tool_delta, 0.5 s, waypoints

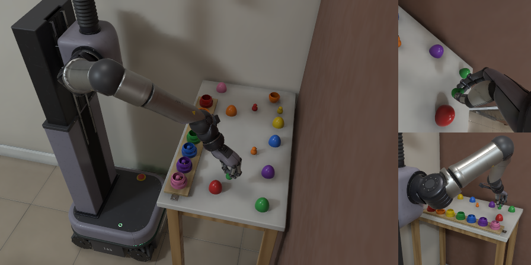R 95 902 746, 0 100 0, 85 -1 -53, 9, tips 13 28 104, 20 48 106, 5 50 105, -8 34 53. Base. Camera 1796, 0 70 72, 100 0 0

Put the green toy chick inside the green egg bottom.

R571373495498499491491t501510497i499495498m500495498r500500497 B500500500
